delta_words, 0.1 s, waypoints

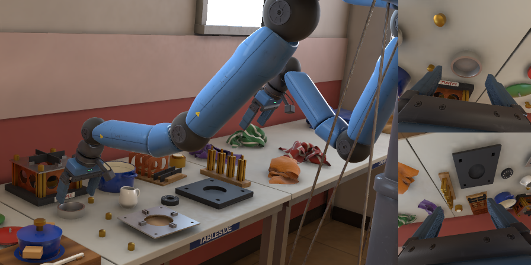R 203 349 1694, -38 87 32, -64 0 -77, 94. L -320 546 1445, -28 93 26, -67 0 -74, 94. Base. Camera 613, 2 23 97, 100 -7 0

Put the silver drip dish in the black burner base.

R down 1 near 1 L left 13 down 16 away 7 ccw 2
